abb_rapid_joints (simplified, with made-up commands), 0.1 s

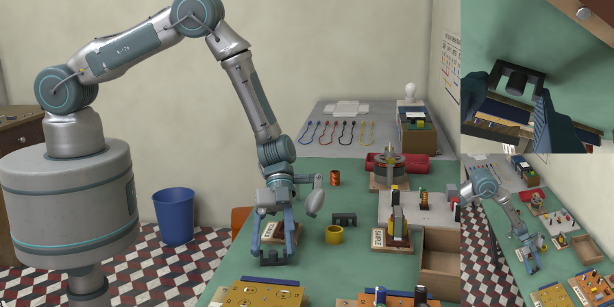R joints 22 61 98 98 -45 -30, 515 -378 32, -10 -71 -70, 99 -14 0, 58. Torso joints 333. Camera 294 -1305 540, 11 95 -28, 99 -14 -6
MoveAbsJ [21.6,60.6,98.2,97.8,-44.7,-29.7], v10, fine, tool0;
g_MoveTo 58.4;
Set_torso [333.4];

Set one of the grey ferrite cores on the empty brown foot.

g_MoveTo 46.0;
